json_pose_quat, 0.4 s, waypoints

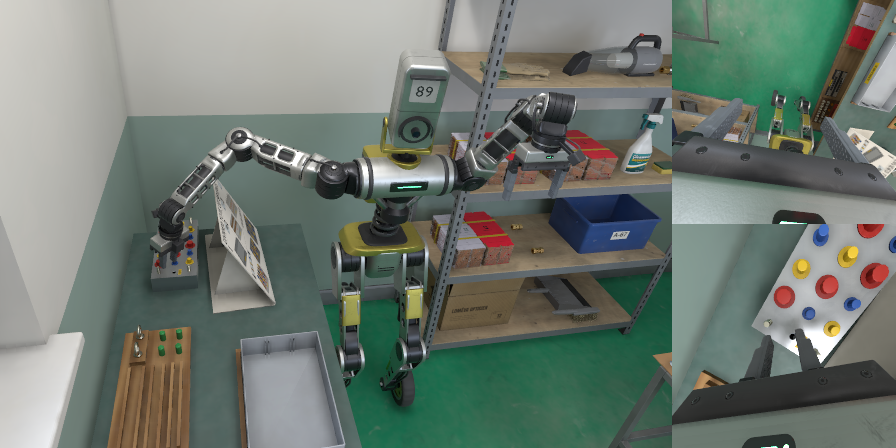R 15 -717 105, -17 -17 -97, -71 71 0, 32. L 437 160 546, 0 0 -100, 0 -100 0, 110. Base. Camera 1326 -537 1109, -80 21 -56, 21 97 7
{"right": {"position": [0.015, -0.717, 0.105], "rotation": [0.113, 0.380, -0.917, 0.046], "gripper": 0.032}, "left": {"position": [0.437, 0.160, 0.546], "rotation": [0.000, -1.000, 0.000, 0.000], "gripper": 0.110}, "base": [0.000, 0.000, 0.000]}

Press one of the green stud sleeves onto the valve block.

{"right": {"position": [0.144, -0.724, 0.091], "rotation": [0.084, 0.563, -0.820, 0.058]}}
